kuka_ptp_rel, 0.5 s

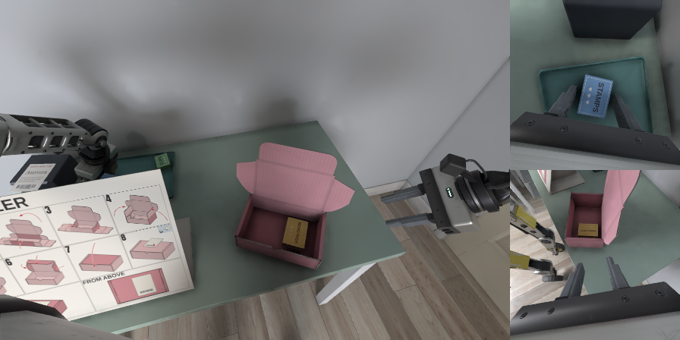R joints 38 65 -52 104 -77 62 -78, 407 -211 175, 5 64 -77, 98 12 17, 40. L joints 72 55 -120 55 -96 50 -76, 439 566 28, -1 34 -94, 100 3 0, 65. Torso joints 481. Base. Head 12 50. Camera 115 16 590, 63 13 -77, 21 -98 0

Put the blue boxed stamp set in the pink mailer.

L: PTP_REL {A1 -0.94, A2 -0.82, A3 0.23, A4 -1.34, A5 0.53, A6 -0.47, A7 -0.35}
L: GRIP(62.4)
